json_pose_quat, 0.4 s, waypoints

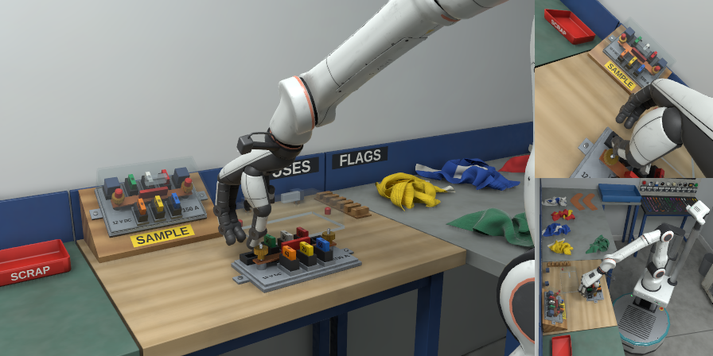R 469 -360 60, 1 1 -100, 75 -67 0, 29, tips 23 47 174, 34 97 178, 9 97 178, -14 57 94, -30 55 85. Base. Camera 310 536 415, 13 -96 -26, -99 -12 -2
{"arm": {"position": [0.469, -0.360, 0.060], "rotation": [0.002, -0.913, -0.408, -0.004], "gripper": 0.029, "thumb": [0.023, 0.047, 0.174], "index": [0.034, 0.097, 0.178], "middle": [0.009, 0.097, 0.178], "ring": [-0.014, 0.057, 0.094], "little": [-0.030, 0.055, 0.085]}, "base": [0.000, 0.000, 0.000]}

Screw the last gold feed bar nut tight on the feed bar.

{"arm": {"position": [0.452, -0.358, 0.059], "rotation": [0.001, -0.912, -0.410, -0.004], "gripper": 0.038, "thumb": [0.017, 0.037, 0.176], "ring": [-0.014, 0.057, 0.093]}}
